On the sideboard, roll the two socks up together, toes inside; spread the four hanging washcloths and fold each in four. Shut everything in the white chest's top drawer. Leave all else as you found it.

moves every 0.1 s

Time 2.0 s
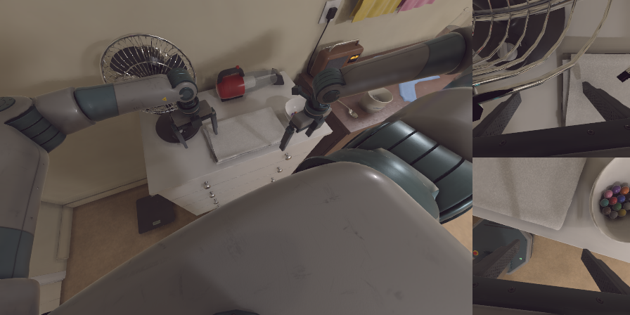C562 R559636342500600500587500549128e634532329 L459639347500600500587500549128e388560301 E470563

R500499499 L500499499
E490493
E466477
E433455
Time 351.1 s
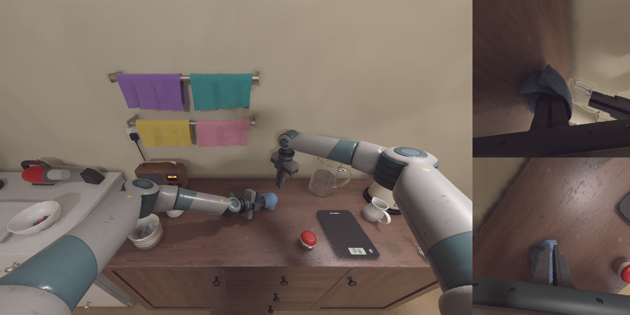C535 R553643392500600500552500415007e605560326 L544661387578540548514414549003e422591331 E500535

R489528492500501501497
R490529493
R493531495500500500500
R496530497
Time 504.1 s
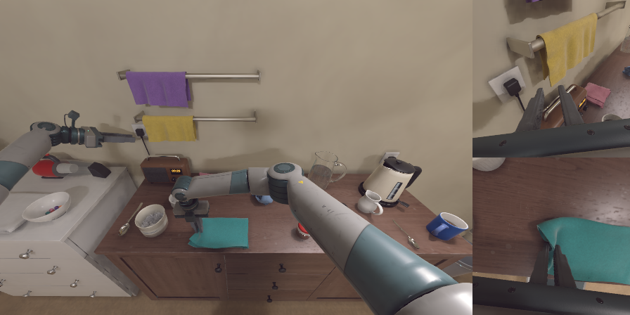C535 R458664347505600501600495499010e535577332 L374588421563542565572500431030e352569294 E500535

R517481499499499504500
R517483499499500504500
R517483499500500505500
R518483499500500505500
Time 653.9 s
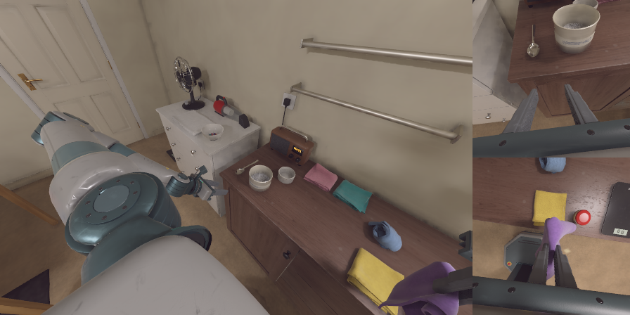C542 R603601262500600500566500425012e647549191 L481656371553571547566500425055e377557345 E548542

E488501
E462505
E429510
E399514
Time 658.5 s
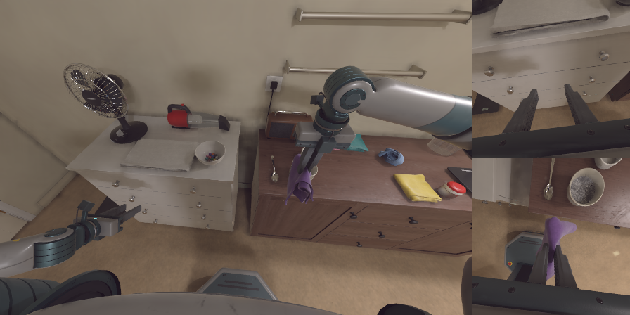C548 R552599328499600500600501490012e637548305 L389654323507571570600500491055e335555234 E505548

B493567500
B493565500
B494562500
B494559501
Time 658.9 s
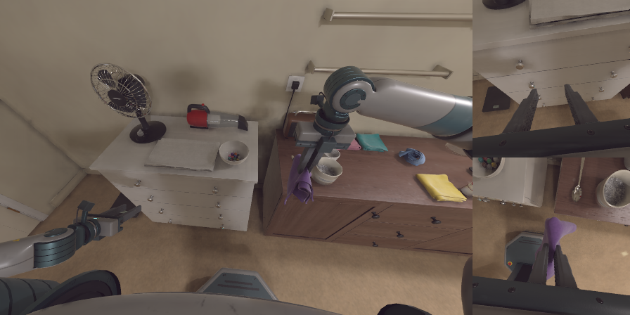C548 R552599328499600500600501490012e637548305 L389655324507571570600500491055e335555234 E505548

B494556501
B495553500
B495550500
B495547500
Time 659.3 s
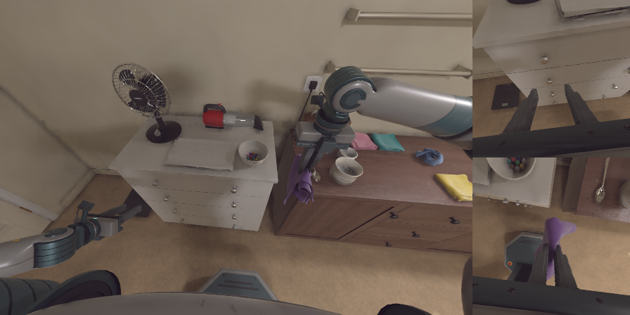C548 R552599328499600500600501490012e636548305 L389654323507571570600500491055e334555234 E505548

B496543500
B496538500
B496534500
B497530500
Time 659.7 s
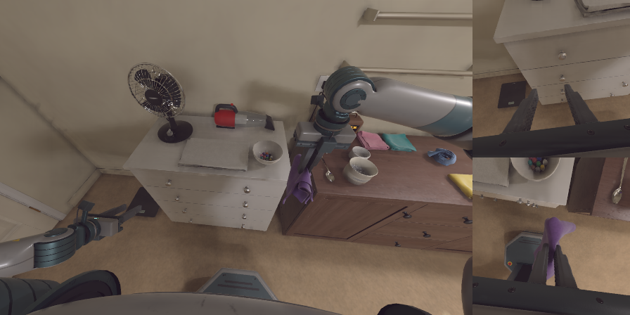C548 R552599328499600500600501490012e635548305 L389654323507571570600500491055e333555234 E505548

L501498499 B498525500
B498521500
B498516500
B499512500
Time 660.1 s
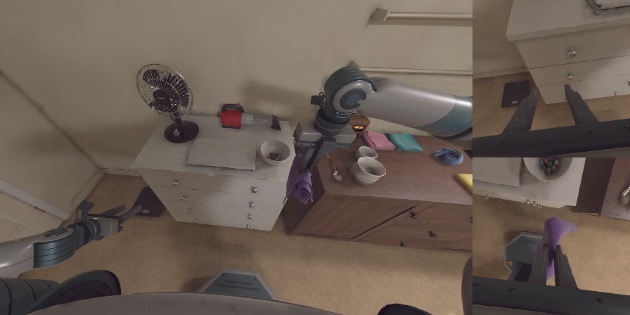C548 R552599328500600500600501490012e634548305 L389655323507571570600499491055e332555234 E505548

B499507500
hold
hold
hold
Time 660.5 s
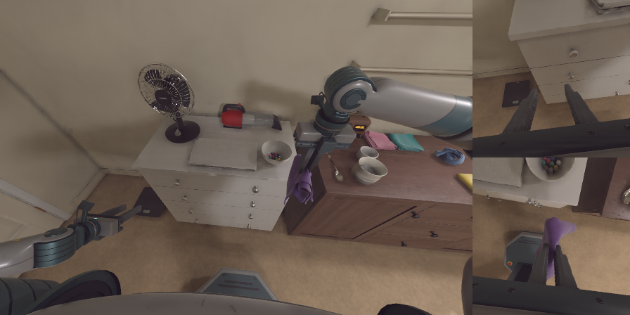C548 R552599328499600500600501490012e633548305 L388654324507571570600500491055e331555234 E505548

hold
hold
hold
hold
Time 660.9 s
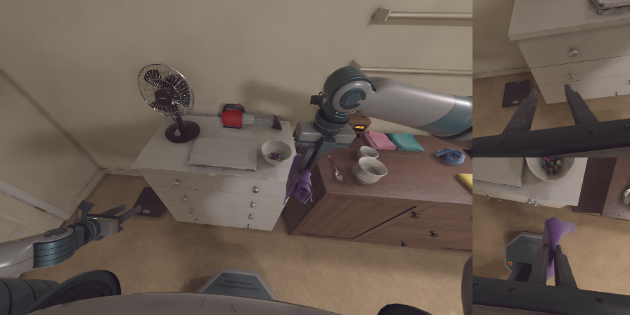C548 R552599328499600500600501490012e633548305 L388654324507571570600500491055e331555234 E505548

hold
hold
hold
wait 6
L505501504
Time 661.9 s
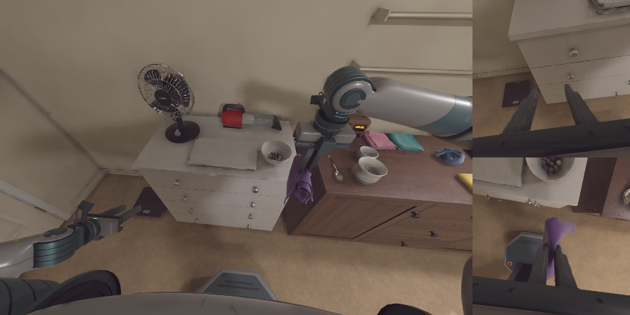C548 R552599328499600500600501490012e633548305 L388654324507571570600500491055e331555234 E505548

L510504511
L516507519
L520510523
L522511526e508503569
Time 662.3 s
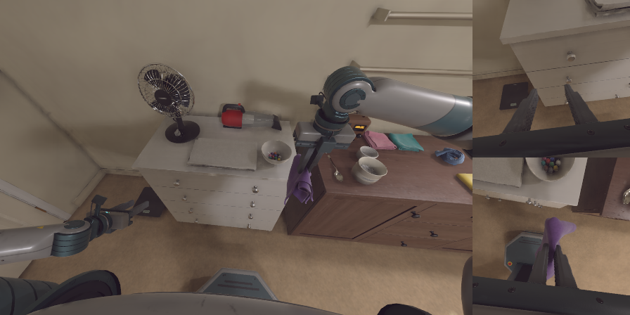C548 R552599328499600500600501490012e633548305 L394657331507571570600500491055e331555251 E505548

L523511526e511509561
L524511526e513517551
L524511526e512518543
L524511526e513520538
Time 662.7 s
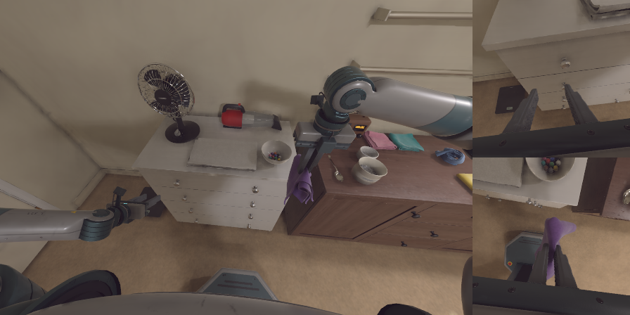C548 R552599328499600500600501490012e633548305 L402662340507571570600500491055e335559270 E505548

L523511527e514520535
L523511526
L522512527
L522511527
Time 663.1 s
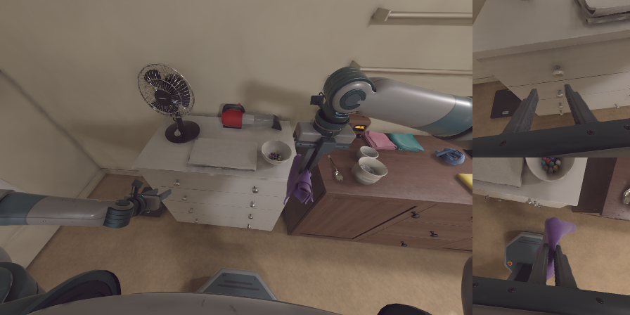C548 R552600328499600500600501490012e633548305 L410667350507571570600500491055e340566282 E505548

L522512527
L518515526e520513533
L514518527e520512531
L509522526
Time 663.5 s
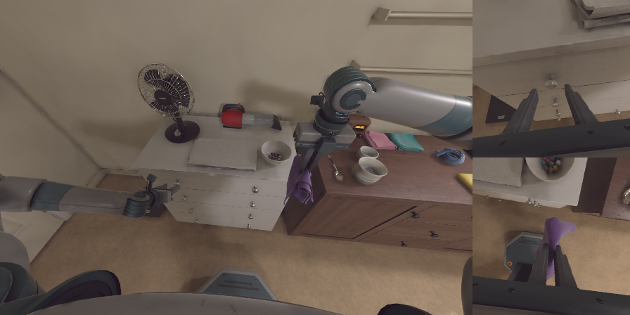C548 R552599327499600500600501490012e633548305 L416673360507571570600500491055e347571294 E505548

L505523525
L502520520
L501514514
L501507507
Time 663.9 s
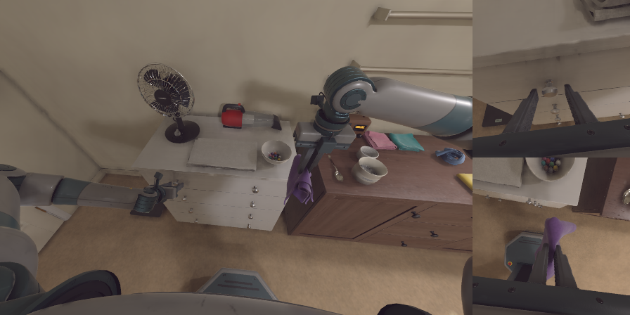C548 R552599327499600500600501490012e633548305 L417680367507571570600500491055e352576299 E505548

hold
hold
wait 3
L499499499
hold
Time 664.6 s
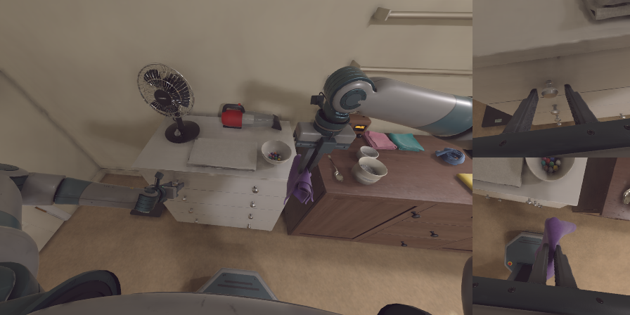C548 R552599327499600500600501490012e633548305 L417680368507571570600500491055e353576300 E505548

hold
hold
L500499500500500501460
L500499500500500501460
L501499499501500500460
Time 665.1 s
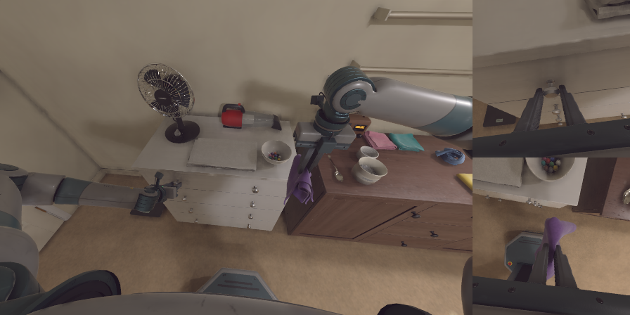C548 R552599327499600500600501490012e633548305 L417680368506571570600500491034e353576300 E505548

L502499499501501500490
L502499499500501500490
L502499499500500500490
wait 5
L502499496
L501499491
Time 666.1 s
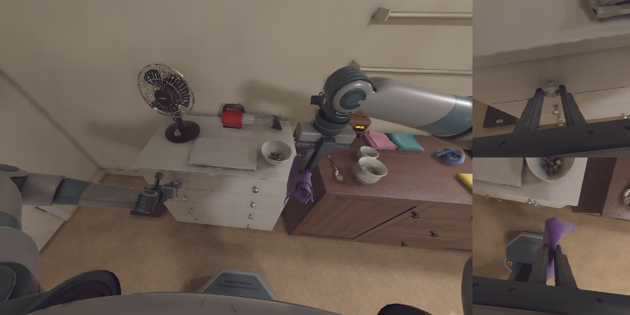C548 R552599327499600500600501490012e633548305 L417680368506571571600501491034e353576300 E505548

L501499483
L500499474
L499499466
L499499463
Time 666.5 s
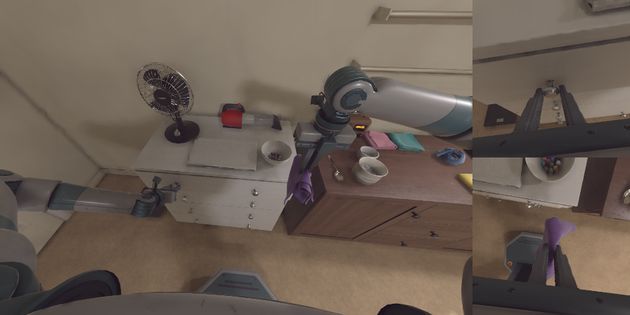C548 R552599327499600500600501490012e633547304 L416680361506570571600501491034e350577295 E505548

L499499465
L499499469
L499499470
L500499470
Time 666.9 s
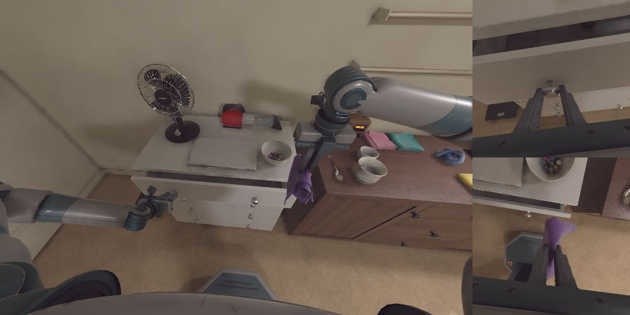C548 R552599327499600500600501490012e633547305 L415680351506570571600501491034e347578290 E505548

L499499469
L499499468
L499499468
L500499468
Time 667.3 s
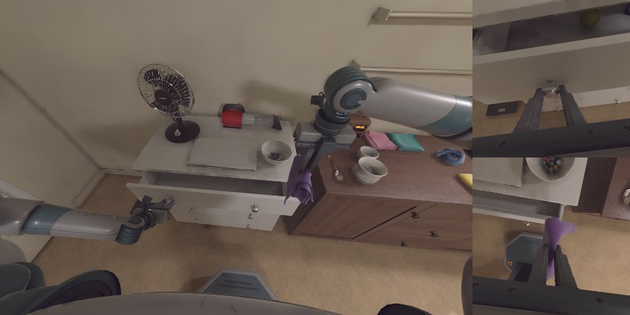C548 R552599327499600500600501490012e633547305 L414680341506570571600501491034e345579285 E505548

L500499468499500499500
L500499468
L500499468
L500499468
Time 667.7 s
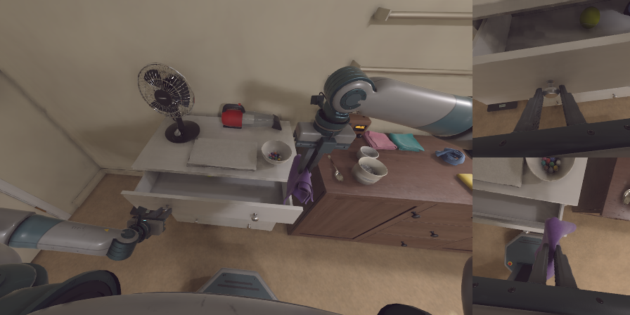C548 R552599327499600500600501490012e633548305 L413680330506570571600501490034e343580280 E505548

L500499469
L500499469
L500499469
L500499468
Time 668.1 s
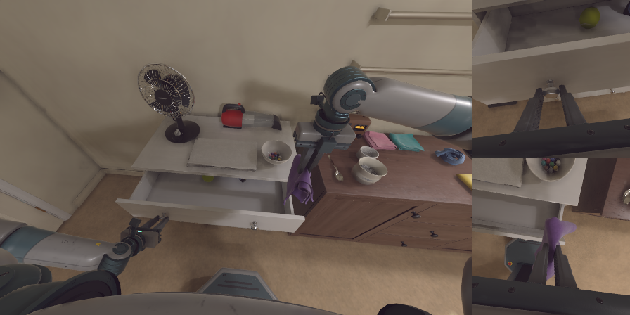C548 R552599327499600500600501490012e633548305 L412680320506570571600501490034e341580275 E505548

L500499468
L500499468
L500499468
L500499468
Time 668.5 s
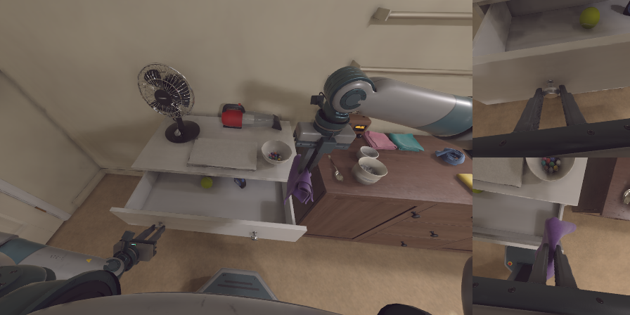C548 R552599327499600500600501490012e633548305 L411680310507570571600500490034e340581271 E505548

L500499471
L501499476
L502499484
hold
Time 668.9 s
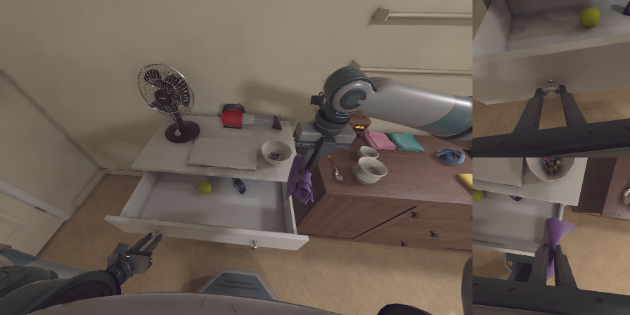C548 R552599328499600500600501490012e633548305 L410680302507570571600500490034e340582268 E505548

hold
L503499497
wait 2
L503499496
L503499495
L502499494
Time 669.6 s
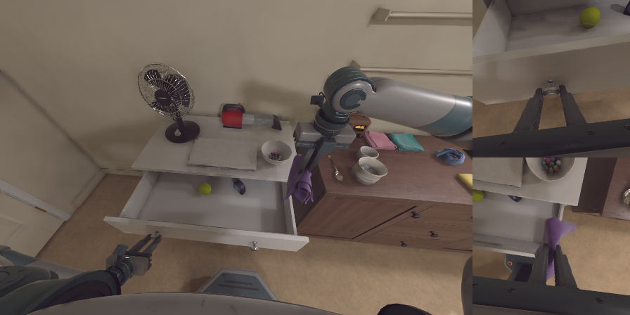C548 R552599328499600500600501490012e633548305 L410680301507570571600500490034e340582268 E505548

L502499492
L502499491
L502499490
L502499490
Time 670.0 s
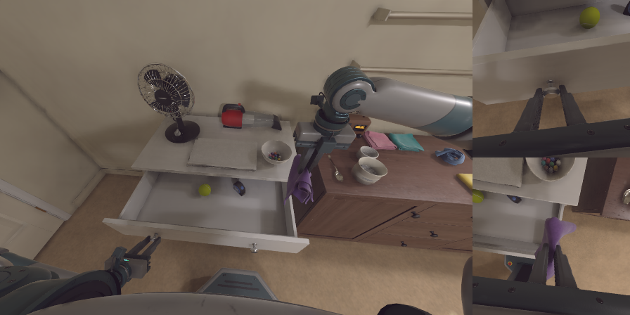C548 R552599328499600500600501490012e633548305 L410680299507570571600500490034e339582267 E505548

L502499490
L502499490
L502499491
L502499491
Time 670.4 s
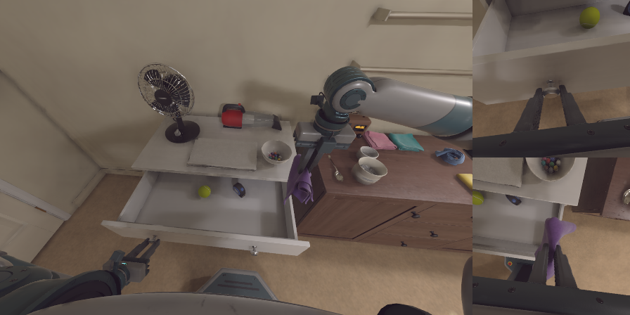C548 R552599328499600500600501490012e633548305 L409680297507570571600500490034e339582266 E505548

L502499491
L502499490
L501499490
L501499490
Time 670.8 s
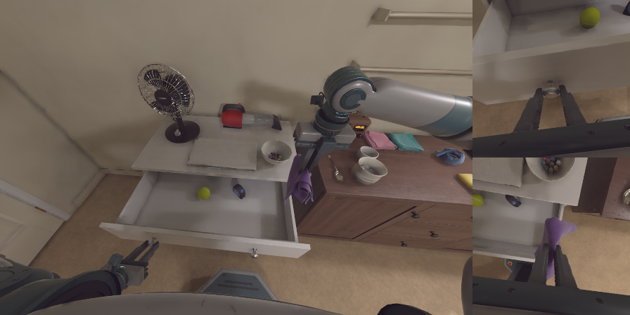C548 R552599328499600500600501490012e633548305 L409680295507570571600500490034e339583265 E505548

L501499491e499501494
L501499491e499501493
L501500491
L501500491
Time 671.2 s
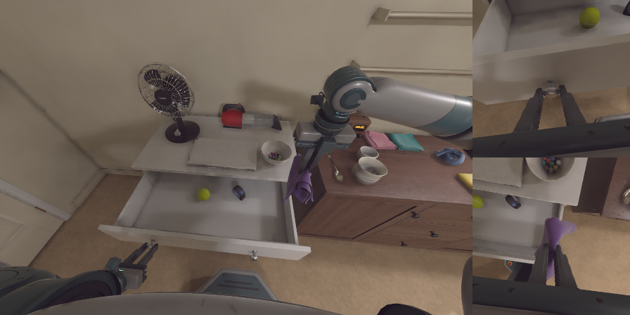C548 R552599328499600500600501490012e633548305 L409680293507570571600500490034e339583263 E505548

L501500492
hold
hold
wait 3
L500499496500500500500e499500494
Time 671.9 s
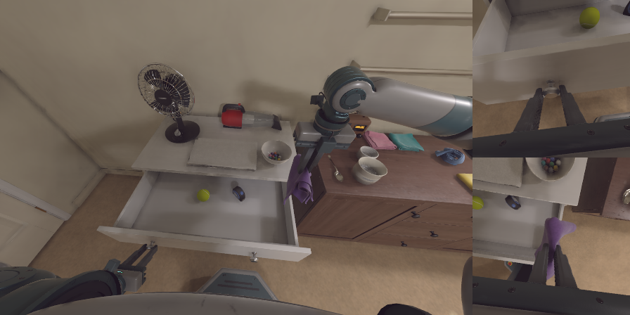C548 R552599328499600500600501490012e633548305 L409680292507570571600500490034e339583263 E505548

L499499497e498498492
Le497497493
hold
hold
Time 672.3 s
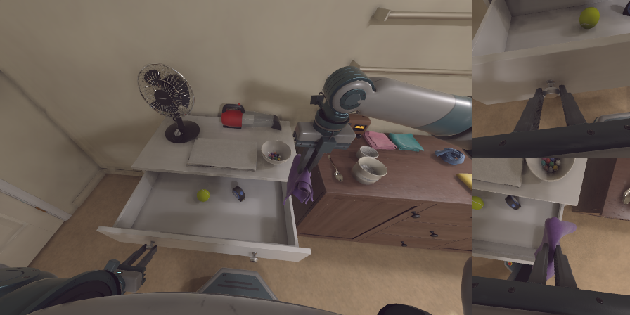C548 R552599328499600500600501490012e632548305 L408680292507570571600500490034e338583261 E505548

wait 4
L500499499
hold
hold
hold
L500499499500500500522
hold
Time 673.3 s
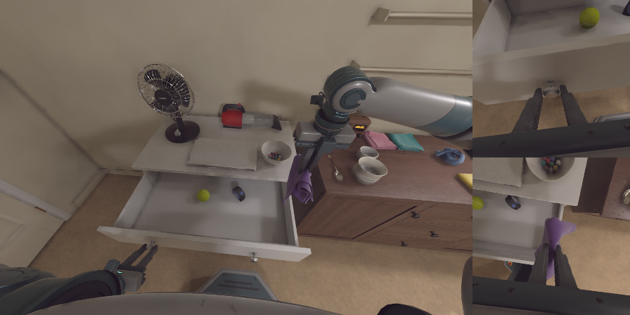C548 R552599328499600500600501490012e633548305 L408680292507570571599500490052e338583261 E505548

hold
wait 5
L501499499
L502499499
hold
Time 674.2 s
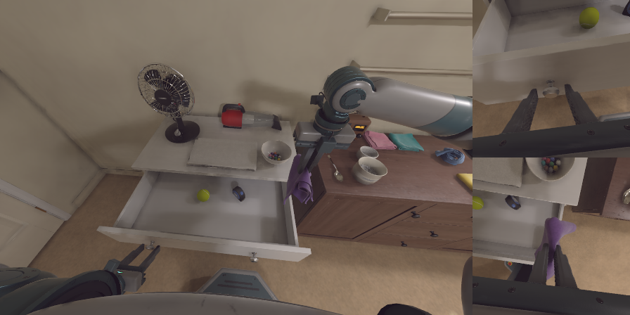C548 R552599328499600500600501490012e633548305 L409680292507570571599500490056e338583261 E505548

hold
hold
L498490497501500500500
L494479494502500500500
L484470495500499500500
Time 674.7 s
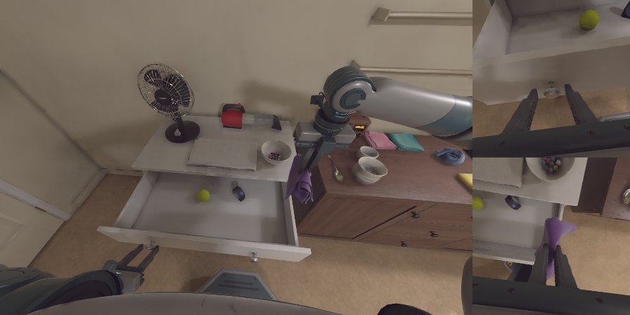C548 R552599328499600500600501490012e633548305 L408677291507570571599500490056e337581260 E505548

L475466497497499500500
L467466501493500501500
L462468503491500501500
L461469504490500501500
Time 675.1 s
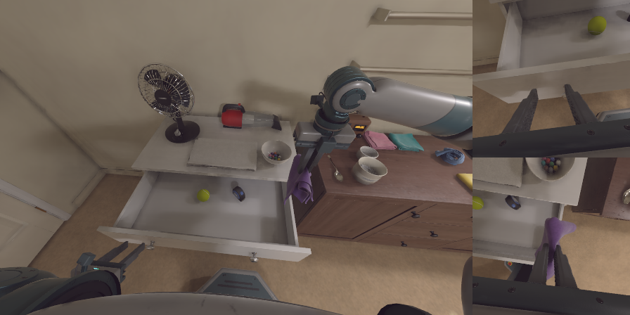C548 R552599328499600500600501490012e633548305 L397666291506575566600500491056e331558252 E505548

L461469503490500501500
L462469504490500500500
L464469506489500501500
L473471513488500501500
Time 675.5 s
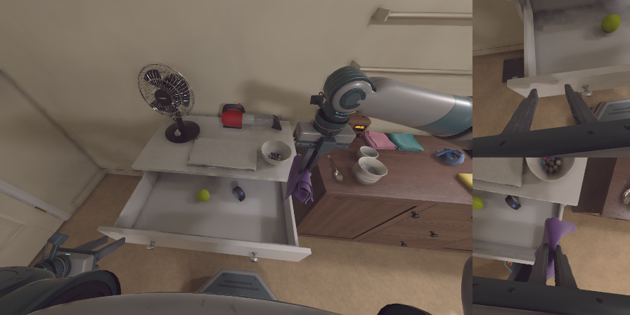C548 R552599328499600500600501490012e633548305 L383655293505583556600500491056e332531240 E505548

L485474520487500501500
L494477525487500501500
L499479526487500501500
L502481526487500501500
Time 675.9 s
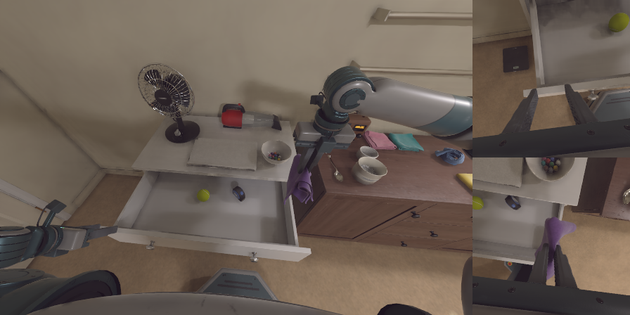C548 R552599328499600500600501490012e633548305 L378647301504591541600500491056e335517245 E505548

L503481527488500501500
L505480528487500501500
L507479529487500501500e519471548
L512477531488500500500e522473547
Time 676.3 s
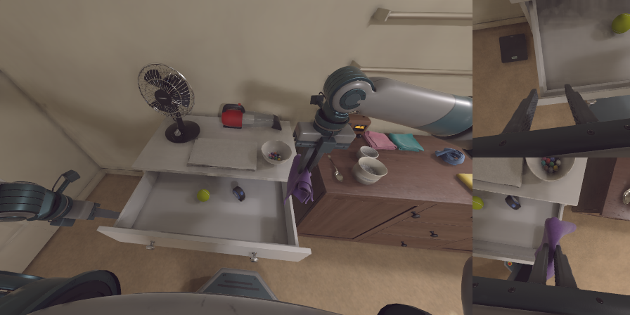C548 R552599328500600500600500490012e633548305 L379640311502597525600501490056e341506261 E505548

L518474533490500500500
L524472533492500500500
L528473533494500500500
L530473532494500500500
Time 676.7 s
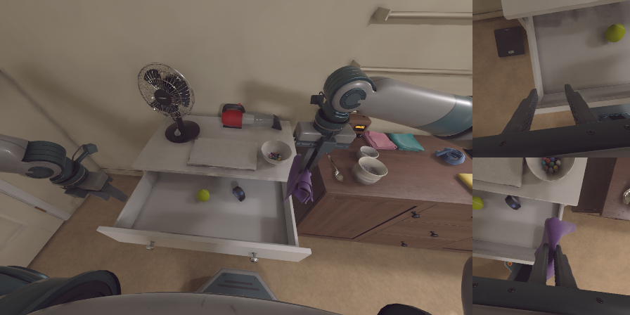C548 R552599328500600500600501490012e633547305 L387631323501599514600501490056e351495277 E505548

L530474531495500500500
L529473531495500500500e529483531
L529474531495500500500e516496523
L529473531495500499500e512501520
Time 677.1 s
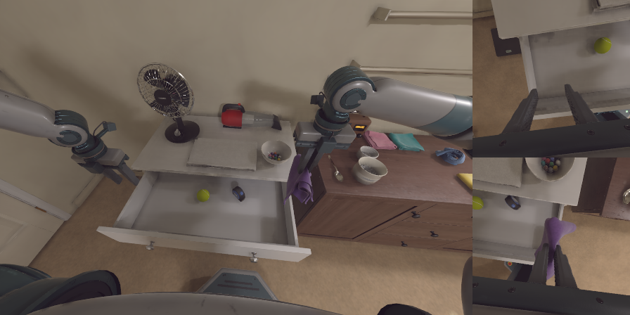C548 R552599327499600500600501490012e632547305 L397622335500600507600501490056e362488289 E505548

L528475530495500499500e509506520
L524479524495500499500e505509517
L518484517496500500500e503509514
L510490509e502505509
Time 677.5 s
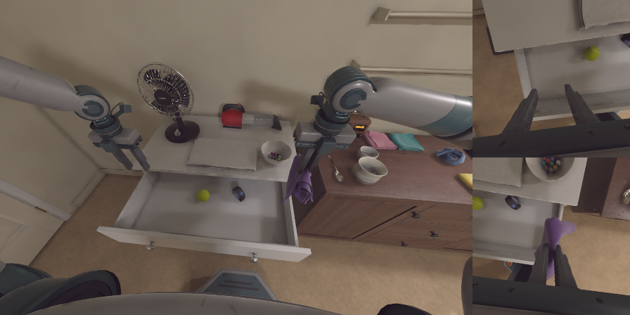C548 R552599327499600500600501490012e632547305 L406614345500600500600500490056e365490294 E505548

hold
L501498500
hold
hold
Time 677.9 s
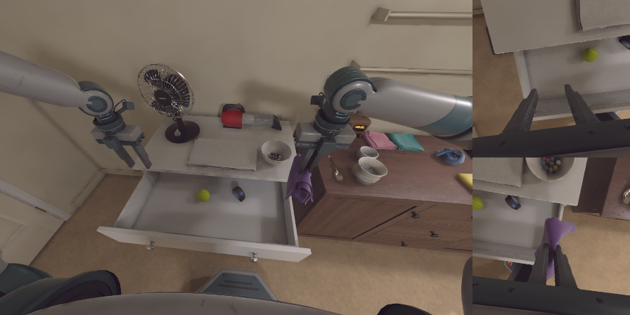C548 R552599327499600500600501490012e633548305 L407613346500600500600500490056e365491295 E505548

hold
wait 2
R499504497500500499500
R497509496
R496516494500500498500
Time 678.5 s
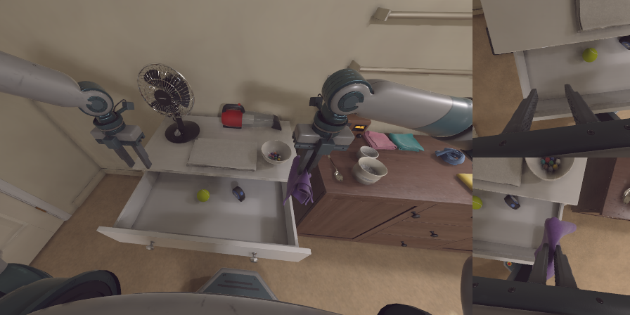C548 R551601327500600500600500490012e632548306 L407613346500600500600500490056e365491295 E505548

R495521493500500497500
R494524491500500496500
R494524492500500496500
R494524491500500497500
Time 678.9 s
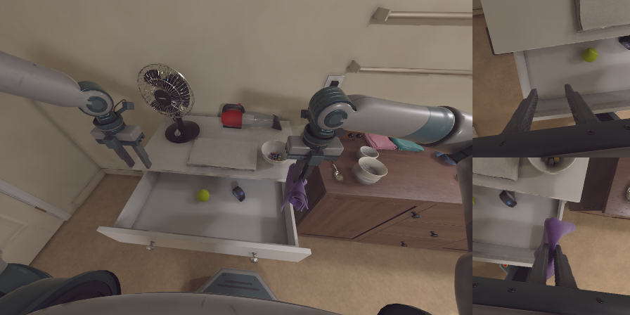C548 R549609325505600500599495490012e629553308 L407613346500600500600500490056e365491295 E505548

R495524491500500497500
R495524491500500497500
R495524492499500496500
R495524492500500496500
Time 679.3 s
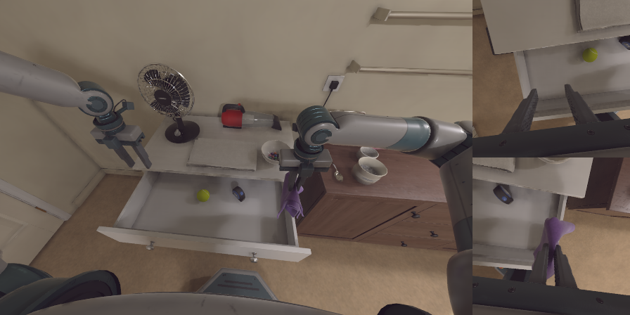C548 R547618322509600499599491490012e625558311 L407613346500600500600500490056e365491295 E505548

R495524492500500496500
R494524491500499496500e485506510
R494524491500499496500e485499511
R494524492500500496500e484501511
